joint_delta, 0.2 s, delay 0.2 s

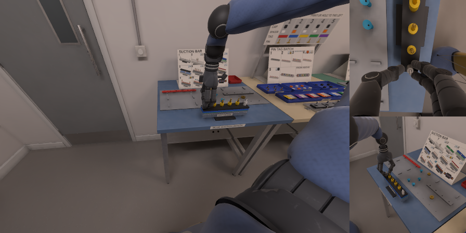R joints -12 128 18 128 -68 31 -14, 537 -452 80, -2 0 -100, -93 38 1, 15, tips 0 -19 176, 15 17 177, -15 19 178. Torso joints 460. Base. Camera 129 -47 429, 69 -36 -63, -47 -88 0

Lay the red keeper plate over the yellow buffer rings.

R503501500499498503499502t500500500i500503501
